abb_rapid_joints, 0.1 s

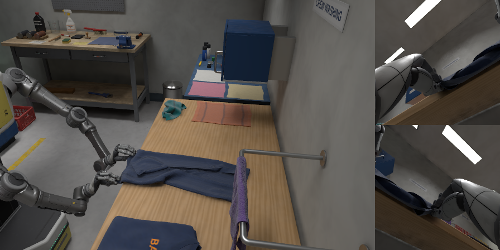R joints 47 21 -85 42 -79 -87 152, 770 -113 802, 100 -1 4, -4 1 100, 0, tips 16 38 135, 25 52 135, 9 56 137, -11 52 132. L joints 50 18 -91 38 -74 -87 156, 782 96 803, 100 -1 4, 4 0 -100, 0, tips 16 -39 135, 25 -52 135, 9 -55 136, -11 -51 131. Torso joints 643. Base. Camera 1242 -1137 1749, -11 85 -51, 99 13 1
T_ROB_R: MoveAbsJ [47.3,20.6,-85.2,42.1,-79.0,-86.8,152.5], vmax, fine, tool0;
T_ROB_R: g_MoveTo 0.0;
T_ROB_R: Set_thumb [16.4,37.9,135.4];
T_ROB_R: Set_index [25.1,51.9,135.0];
T_ROB_R: Set_middle [9.2,55.6,137.2];
T_ROB_R: Set_ring [-11.0,51.7,131.6];
T_ROB_L: MoveAbsJ [50.2,18.0,-91.0,37.6,-73.8,-87.2,155.8], vmax, fine, tool0;
T_ROB_L: g_MoveTo 0.0;
T_ROB_L: Set_thumb [16.5,-38.5,135.4];
T_ROB_L: Set_index [24.5,-52.3,135.1];
T_ROB_L: Set_middle [9.3,-54.5,136.5];
T_ROB_L: Set_ring [-11.2,-51.4,131.4];
Set_torso [642.6];
Set_base [0.0,0.0,0.0];

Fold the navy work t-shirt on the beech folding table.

T_ROB_R: MoveAbsJ [47.3,20.8,-85.2,42.6,-79.0,-86.8,152.1], vmax, fine, tool0;
T_ROB_R: g_MoveTo 0.3;
T_ROB_R: Set_thumb [21.1,76.4,117.2];
T_ROB_R: Set_index [19.0,33.2,125.1];
T_ROB_R: Set_middle [5.2,40.6,129.1];
T_ROB_R: Set_ring [-11.0,52.2,131.6];
T_ROB_L: MoveAbsJ [50.3,18.5,-90.8,38.8,-73.6,-86.9,155.1], vmax, fine, tool0;
T_ROB_L: Set_thumb [21.2,-76.8,117.2];
T_ROB_L: Set_index [19.4,-33.1,125.0];
T_ROB_L: Set_middle [5.6,-41.7,129.5];
T_ROB_L: Set_ring [-11.2,-51.6,131.4];
Set_base [0.2,0.1,0.0];
